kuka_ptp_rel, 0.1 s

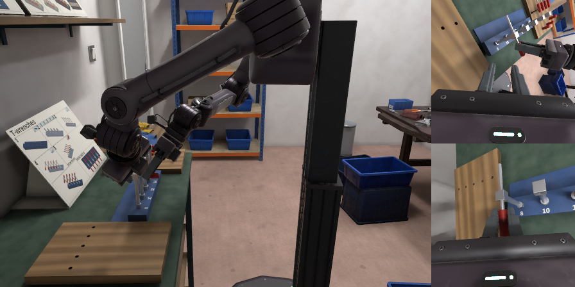R joints 26 3 -76 87 1 -57 79, 417 220 141, 50 44 -74, 16 -89 -42, 14. L joints 82 93 -110 100 -41 38 82, 396 366 217, 22 -69 -69, -40 -71 58, 27. Torso joints 916. Base. Camera 71 1086 568, 15 -93 -34, -99 -16 -1

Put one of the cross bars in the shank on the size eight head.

R: PTP_REL {A1 0.83, A2 0.47, A3 -2.15, A4 -0.07, A5 2.57, A6 0.97, A7 -0.26}
R: GRIP(0.0)
